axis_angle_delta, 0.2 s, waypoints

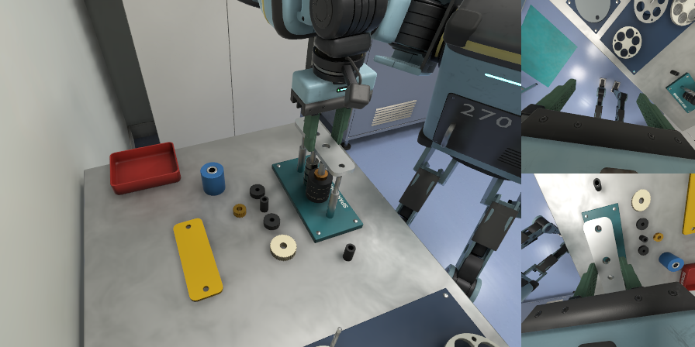R 437 -243 142, 0 0 -100, 87 -50 0, 40. L 483 130 216, 0 0 -100, 0 -100 0, 110. Base. Camera 837 -53 491, -55 -44 -71, -63 77 1

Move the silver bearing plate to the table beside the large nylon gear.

right position: 0.7 0.0 1.4; rotation: 0.17 0.66 -0.73 0.5; gripper: 3.0
left position: 0.0 0.0 0.0
base: 0.0 0.0 0.0
